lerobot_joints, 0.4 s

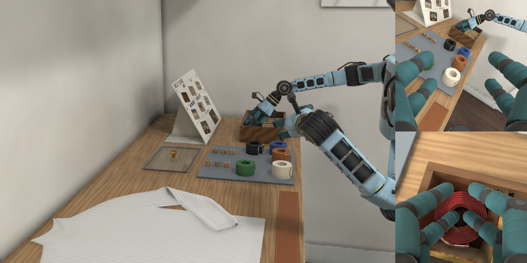R joints 64 61 -76 77 -91 39 -103, 639 -358 68, 59 26 -76, 39 -92 0, 15, tips 19 -16 131, 19 16 131, -19 10 129, -19 -10 129. L joints -7 25 40 130 -71 91 -109, 373 248 280, 42 -89 -20, -79 -46 41, 59, tips 19 38 131, 19 -38 131, -19 -38 131, -19 38 131. Torso joints 728. Base. Camera 200 1466 629, 34 -89 -30, -94 -35 0
{"right_j1.pos": 63.6, "right_j2.pos": 61.3, "right_j3.pos": -75.8, "right_j4.pos": 76.6, "right_j5.pos": -91.2, "right_j6.pos": 38.5, "right_j7.pos": -103.4, "right_grip.pos": 13, "right_thumb_x.pos": 18.6, "right_thumb_y.pos": -15.6, "right_thumb_z.pos": 131.3, "right_index_x.pos": 18.6, "right_index_y.pos": 15.6, "right_index_z.pos": 131.2, "right_middle_x.pos": -18.6, "right_middle_y.pos": 10.0, "right_middle_z.pos": 129.3, "right_ring_x.pos": -18.6, "right_ring_y.pos": -10.1, "right_ring_z.pos": 129.4, "left_j1.pos": -7.2, "left_j2.pos": 24.9, "left_j3.pos": 40.5, "left_j4.pos": 129.9, "left_j5.pos": -70.7, "left_j6.pos": 91.3, "left_j7.pos": -109.3, "left_grip.pos": 53, "left_thumb_x.pos": 18.5, "left_thumb_y.pos": 37.6, "left_thumb_z.pos": 131.0, "left_index_x.pos": 18.6, "left_index_y.pos": -37.7, "left_index_z.pos": 131.0, "left_middle_x.pos": -18.6, "left_middle_y.pos": -37.6, "left_middle_z.pos": 131.3, "left_ring_x.pos": -18.6, "left_ring_y.pos": 38.0, "left_ring_z.pos": 131.2, "t1.pos": 728.2, "forward.pos": 0.0, "left.pos": 0.0, "turn_left.pos": 0.0}

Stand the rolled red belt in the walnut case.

{"right_j1.pos": 63.6, "right_j2.pos": 61.2, "right_j3.pos": -75.8, "right_j4.pos": 76.4, "right_j5.pos": -91.1, "right_j6.pos": 38.6, "right_j7.pos": -103.5, "right_grip.pos": 0, "right_thumb_x.pos": 18.6, "right_thumb_y.pos": -7.0, "right_thumb_z.pos": 131.3, "right_index_x.pos": 18.6, "right_index_y.pos": 7.6, "right_index_z.pos": 131.2, "right_middle_x.pos": -18.6, "right_middle_y.pos": 5.6, "right_middle_z.pos": 131.3, "right_ring_x.pos": -18.6, "right_ring_y.pos": -5.5, "right_ring_z.pos": 131.3, "left_j1.pos": -7.2, "left_j2.pos": 24.9, "left_j3.pos": 40.4, "left_j4.pos": 129.9, "left_j5.pos": -70.7, "left_j6.pos": 91.3, "left_j7.pos": -109.4, "left_grip.pos": 53, "left_thumb_x.pos": 18.5, "left_thumb_y.pos": 37.2, "left_thumb_z.pos": 131.0, "left_index_x.pos": 18.6, "left_index_y.pos": -38.0, "left_index_z.pos": 131.0, "left_middle_x.pos": -18.6, "left_middle_y.pos": -37.6, "left_middle_z.pos": 131.3, "left_ring_x.pos": -18.6, "left_ring_y.pos": 38.5, "left_ring_z.pos": 131.2, "t1.pos": 728.1, "forward.pos": -0.1, "left.pos": -0.1, "turn_left.pos": 0.0}
